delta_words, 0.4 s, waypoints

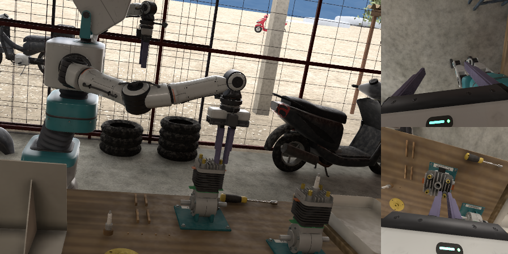R 157 411 1282, 0 100 0, 97 0 25, 17. L -201 221 2013, 0 100 0, 18 0 -98, 128. Base. Camera 638, 3 24 97, 99 -14 0

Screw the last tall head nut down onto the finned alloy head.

R right 0 ccw 49 L right 0 B500500500
